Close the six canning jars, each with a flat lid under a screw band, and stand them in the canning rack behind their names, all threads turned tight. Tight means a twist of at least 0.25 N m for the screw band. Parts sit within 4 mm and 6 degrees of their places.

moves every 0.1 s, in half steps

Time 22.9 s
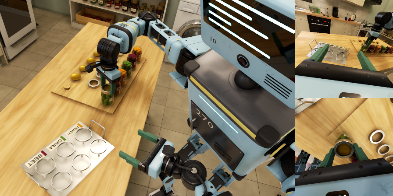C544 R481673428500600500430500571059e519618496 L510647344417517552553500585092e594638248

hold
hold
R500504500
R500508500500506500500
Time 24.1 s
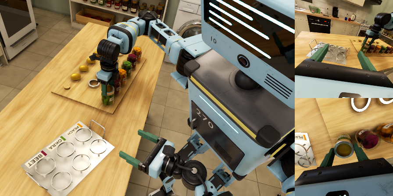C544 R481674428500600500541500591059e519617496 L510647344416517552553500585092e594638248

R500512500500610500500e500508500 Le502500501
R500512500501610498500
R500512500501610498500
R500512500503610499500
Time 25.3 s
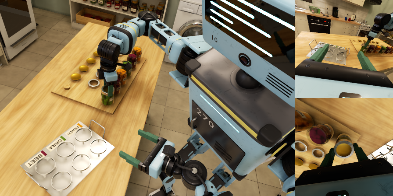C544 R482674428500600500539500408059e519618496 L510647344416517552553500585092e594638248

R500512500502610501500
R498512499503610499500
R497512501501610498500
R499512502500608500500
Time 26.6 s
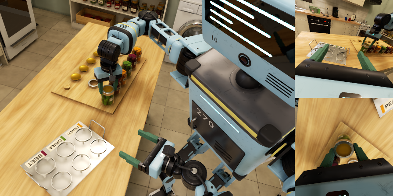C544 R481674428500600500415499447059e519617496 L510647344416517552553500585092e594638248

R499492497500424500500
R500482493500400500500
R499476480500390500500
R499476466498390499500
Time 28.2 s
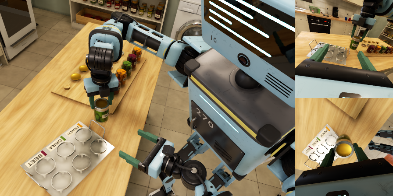C544 R481655385500600500584500554059e488609462 L510647344416517552553500585092e594638248

R498474431498390499500e474484432 L490504508
R497476433497390501500e478486432 L476510515
R496480437497388501500 L451518530
R497482443500388500500 L431524542
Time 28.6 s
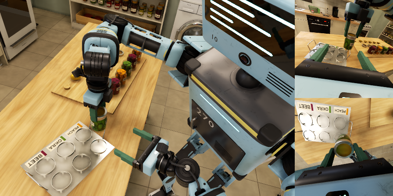C544 R481650372500600500528500596059e484607448 L506648346416517552553500585092e589639252

R498488456500390500500 L418528554
R499490466498394499500e492498466 L414528556e428518565
R498496477498412499500e496496478 L416528554e434512566
R500498486500436500500 L423526550
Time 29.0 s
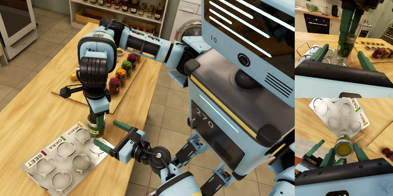C544 R480648362500600501445500583059e482607439 L486655358417517552553500585092e574644265

R500498493499466502500 L444518537
R501500498 L466514523
R502498501498498499500 L484504509
hold
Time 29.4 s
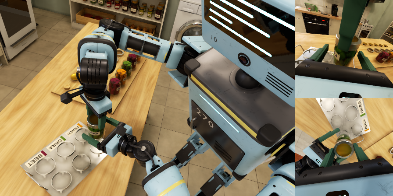C544 R480648362500600500433500574059e481607438 L477658364417517552553500585092e569646273

hold
hold
L491506506500500500479
L485508512500500500461
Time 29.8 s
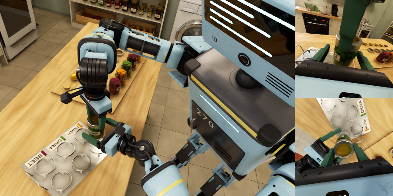C544 R480648362500600500433500574059e481607439 L476658365417517552553500585078e568646274

L488506511
hold
hold
R503498499501504498500
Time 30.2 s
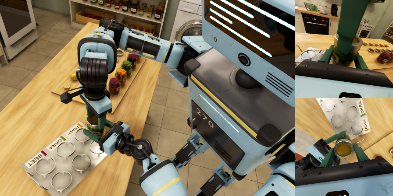C544 R480648362500600500433500574059e481607439 L475659366417517552553500585060e567646275

R503498499501532498500
R500498500500564500500
R502498501502590501500e501490498
R502498501502606501500
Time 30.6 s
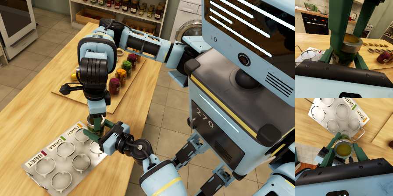C544 R480648362499600500478500598059e482607439 L475659366417517553553500585060e568647275

R502498501502612501500
R502498501501614498500e502490501
R500498500501614498500
R502498501502612501500
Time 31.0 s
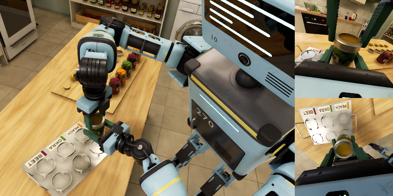C544 R480648362500600500558500581059e482605439 L475659366417517552553499585060e568646275

R503498499502612501500e501490498
R503498499503612499500
R502498501501612498500e502490501
R502498501501614498500
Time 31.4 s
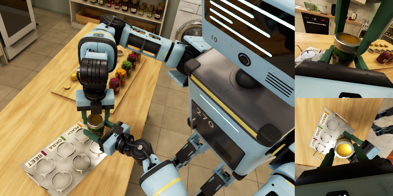C544 R480648362499600500599501512059e482603439 L475659366417517553553499585060e568646275

R502498501501614498500e502490501
R503498499501612498500
R501498498501612498500e502490501
R501496498501610498500
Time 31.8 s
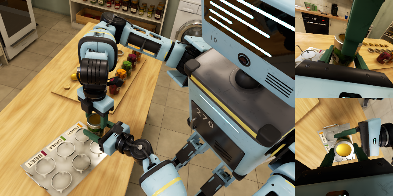C544 R480649362500600500575500434059e482602439 L475659366417517552553499585060e567646275

R500498500501600498500
R500498500500584500500e503486499
R500498500500552500500
hold
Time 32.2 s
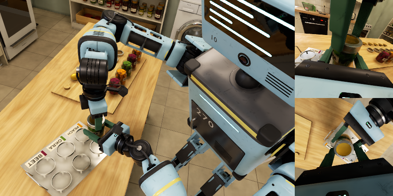C544 R480648362500600500538500407059e483599439 L475659366418517554555500584060e568646275

hold
hold
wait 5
L497498501500496500514
hold
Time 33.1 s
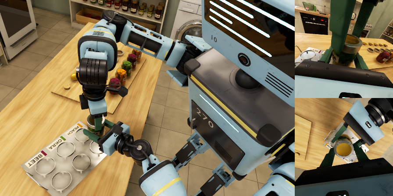C544 R480648362500600500537500407059e483599439 L475659366417517554554500584062e567646275

hold
hold
R502498501500488500500 L507500497500498500518
R503498499500468500500 L516496491
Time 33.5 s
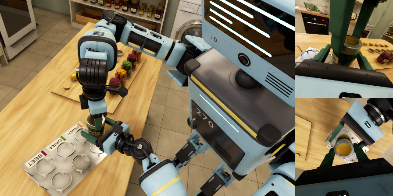C544 R480649362500600500539500408059e483600440 L475659366416517552553500585088e568646275

R501498498500440500500 L529490481
R501498498500414500500 L547484469e527486456
R492498497500414500500 L561480459
R481500497500436500500 L572476454
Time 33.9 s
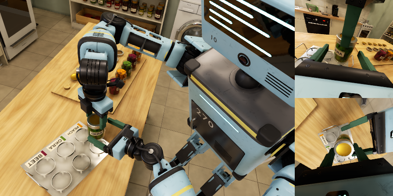C544 R480649361500600500581500441059e482602439 L485655360416517552553500585092e573644267

R457512493500448500500e497510491 L577476450
R428528488498440499500e495514482 L578476449
R412544484498430499500e494520477 L573476453
R409550485499428502500 L567478458
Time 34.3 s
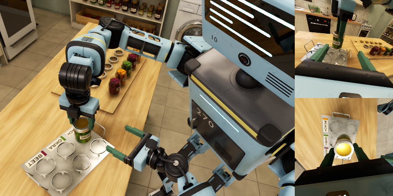C544 R466654359501600500598499482059e481605435 L501650349416517552553500585092e586641254

R422548486499426502500 L554482466
R437542489499426502500 L537488477
R460534492499434502500 L519494489
R481524497500450500500 L508498496
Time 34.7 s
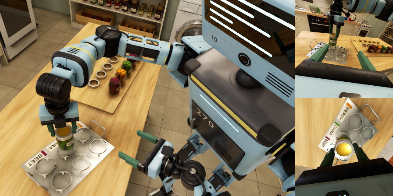C544 R453664356500600500594500534059e480611430 L510648344416517552553500585092e595639248

R494514498500468500500
hold
R503500499500496500500
hold
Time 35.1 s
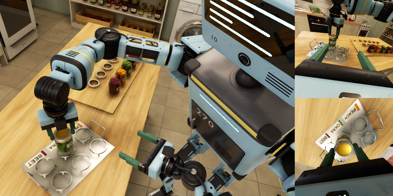C544 R452666356500600500588500547059e480612429 L510648343416517552553500585092e595639248

hold
R500498500
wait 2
R497506501
R497512501
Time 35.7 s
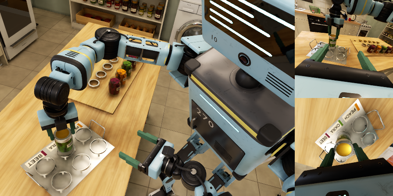C544 R452667356500600500588500547059e480612429 L510648343416517552553500585092e595639248

R497516501e500500500
R500516500
R500518500
R500522500
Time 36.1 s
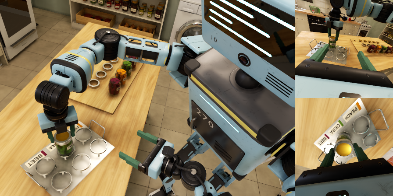C544 R452671356500600500588500547059e480613429 L510648343416517552553500585092e595639248

R500524500
R502524501
R502518501
R500512500
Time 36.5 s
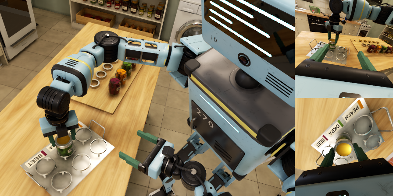C544 R452676356500600500588500547059e480616429 L510648343416517552553500585092e595639248

R500504500
hold
hold
R500504500500500500510
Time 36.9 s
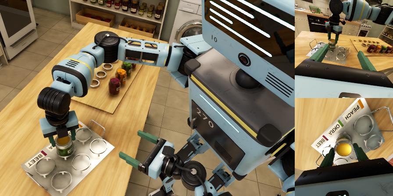C544 R452677356500600500588500547059e480616429 L510648343416517552553500585092e595639248

R500504500500500500509
hold
hold
R500498500
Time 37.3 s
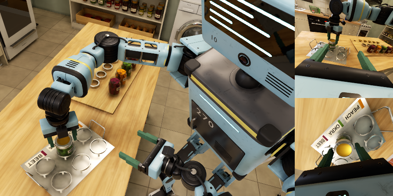C544 R452677356500600500588500547068e480616429 L510648343416517552553500585092e595639248

R500486500
R501474503
R498468513500494500500
R495470528498486499500
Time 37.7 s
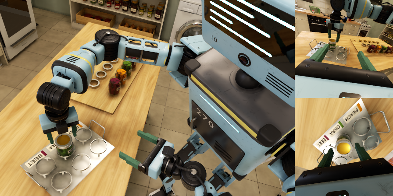C544 R451672358500600500587500550068e480615430 L510648343416517552553500585092e595639248

R491482559498480499500
R487494588500474500500e511492577
R484502610500470500500e516496588
R484506617500470500500e525502596
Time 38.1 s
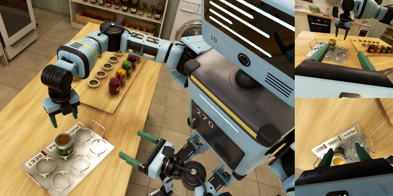C544 R448671378500600500575500566068e482613445 L510648343416517552553500585092e595639248

R484510621501472498500e532506596
R484512621501472498500
R484514621500470500500
R484514621500470500500
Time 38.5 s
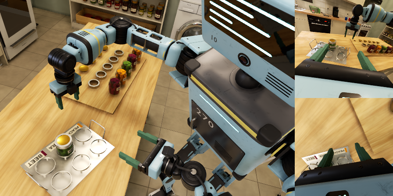C544 R445673401500600500561500579068e490615465 L510648343416517552553500585092e595639248

R482514620500472500500
R482514620500472500500
R482516620500470500500
R482516620500470500500
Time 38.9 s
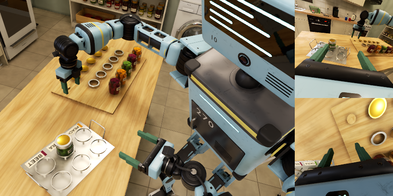C544 R440677430500600500540500592068e499617479 L510648343416517552553500585092e595639248

R483518619500470500500
R484518614500470500500
R487516602500470500500
R487514588500470500500
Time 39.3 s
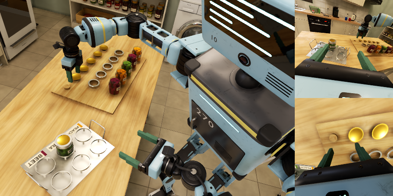C544 R437680454500600500519500598068e506618487 L510648344416517552553500585092e595639248

R489514570502472501500
R492514555502472501500
R495514533500476500500
R497512515500484500500
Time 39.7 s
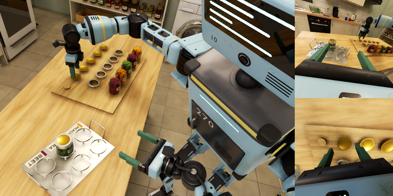C544 R435683463500600500502500600068e508618488 L510648344416517552553500585092e595639248

R498508503500492500500
hold
hold
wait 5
R502498501
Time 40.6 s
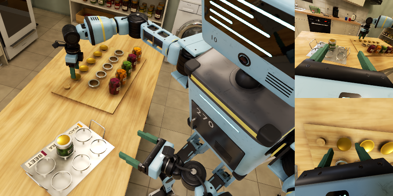C544 R435684464500600500498500600068e508618488 L510648343416517552553500585092e595639248

hold
hold
hold
R499512502
R499522502
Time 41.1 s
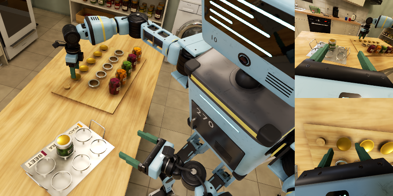C544 R435685464500600500498500600068e508619488 L510648343416517552553500585092e595639248

R499528502
R500526500
R500518500
R500510500
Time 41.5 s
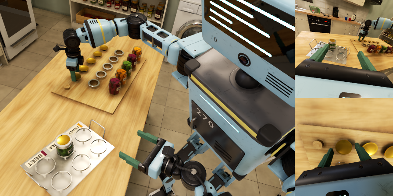C544 R435690464500600500498500600068e508619488 L510648343416517552553500585092e595639248

hold
R500502500
R500502500500500500481
hold
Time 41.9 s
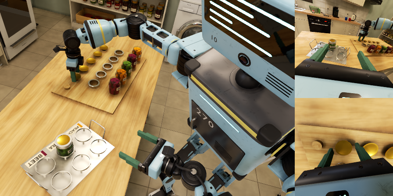C544 R435691464500600500498500600068e508619488 L510648343416517552553500585092e595639248

hold
hold
R500496500
R503484499500496500500
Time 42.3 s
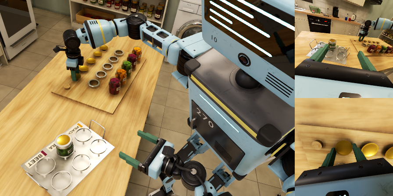C544 R435691464500600500498500600052e508619488 L510648343416517552553500585092e595639248

R508472498500490500500
R534456492500484500500
R562446486500482500500
R586446483500480500500e565496546 Le501500498
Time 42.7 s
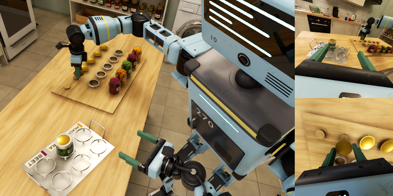C544 R440683463500600500490500599052e514618493 L510648343416517552553500585092e595639248

R598452479498480499500
R603460475498480499500
R604464478499480497500
R605466476499480497500
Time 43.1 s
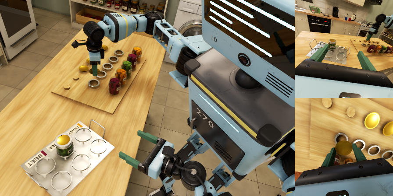C544 R463672459499600500473499596052e529618502 L510648343416517552553500585092e595639248

R605468476499480497500e564510526
R602474477499480497500
R594482479498480499500
R582492483499480497500
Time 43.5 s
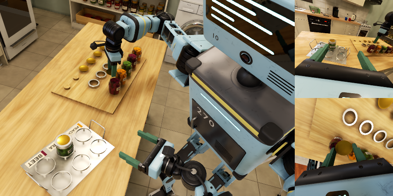C544 R485667454499600500459499591052e542619506 L510648344416517552553500585092e595639249

R563496485499480497500
R540502491499484497500
R522506496498488499500
R508506498
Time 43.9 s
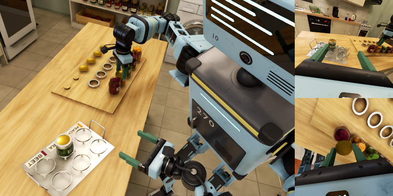C544 R494667452500600500448500586052e548620508 L510648343416517552553500585092e595639248

R503504499500498500500
hold
hold
hold
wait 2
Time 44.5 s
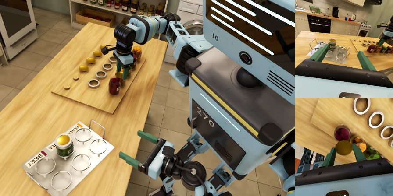C544 R495667452500600500448500585052e549620508 L510648343416517552553500585092e595639248

R491502496
R481504489
R471508485e463502490
R468510483
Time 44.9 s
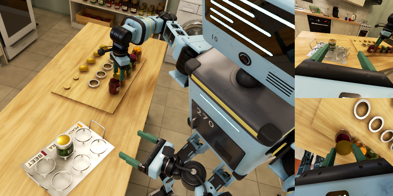C544 R490669450500600500447500585052e544619507 L510648343416517552553500585092e595639248

R475512488
R486510493
R497512498
R500512500
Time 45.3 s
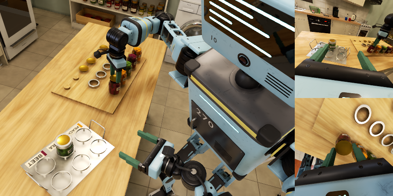C544 R487671448500600500448500585052e540619506 L510648344416517552553500585092e595639248

R500510500
R500506500500500500510
R500502500500500500504
R500498500
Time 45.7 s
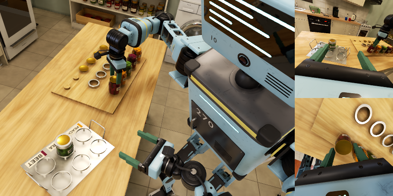C544 R487672448500600500448500585056e540619506 L510648343416517552553500585092e595639248

R499488502500502500500
R492476502500506500500
R467474509500510500500
R437482518500512500517
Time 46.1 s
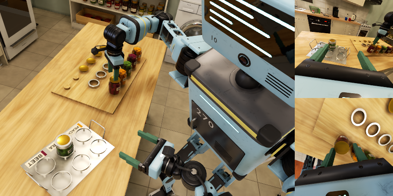C544 R484668449500600500451500587056e538619505 L510648343416517552553500585092e595639248

R414504524500514500500
R405526527500514500500
R416548525502512501500
R435564521502512501500
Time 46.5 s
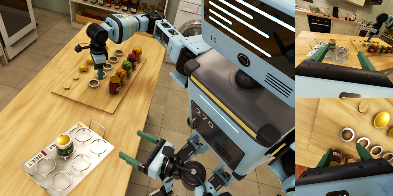C544 R464674455501600500461500592073e528617501 L510648343416517552553500585092e595639248

R459564514501514503500
R478558507501514503500
R492542504502510501500
R497526501500508500500
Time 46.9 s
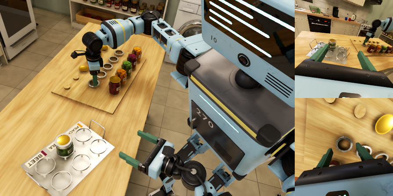C544 R460685456500600500468500595073e524617499 L510648344416517552553500585092e595639248

hold
hold
R500500500
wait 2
R502510501
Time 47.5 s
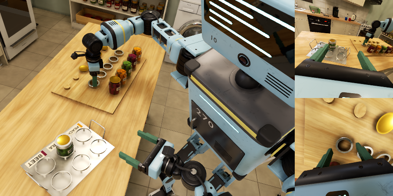C544 R460686456500600500470500596073e524617499 L510648343416517552553500585092e595639248

R501522503
R499528502
R499526502
R500520500
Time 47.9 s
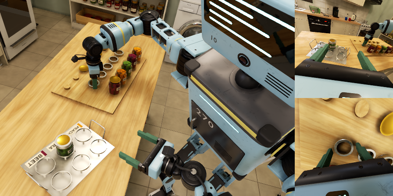C544 R460691456500600500470500596073e523618498 L510648343416517552553500585092e595639248

R500512500
hold
hold
R500500500500500500476
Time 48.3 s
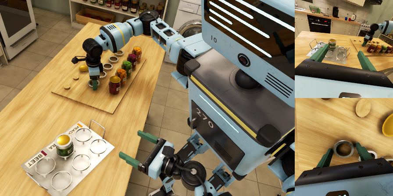C544 R460693456500600500470500596073e523618498 L510648343416517552553500585092e595639248

hold
hold
hold
R500498500
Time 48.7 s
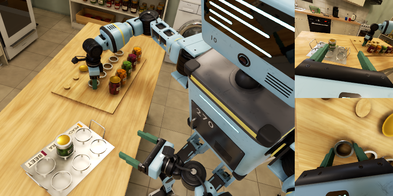C544 R460693456500600500470500596059e523618498 L510648343416517552553500585092e595639248

R500488500500498500500e505506503
R502472501500494500500e509506504 Le498492499
R504448498500492500500
R508428496500490500500
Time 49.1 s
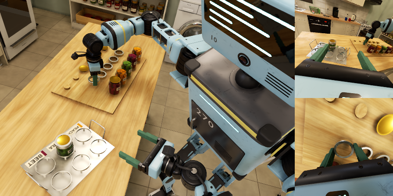C544 R460685456500600500466500594059e524618499 L510647344416517552553500585092e594638248

R523420494500488500500 L500504500
R537414491500488500500
R559430487500490500500e537508517
R577452482501490498500
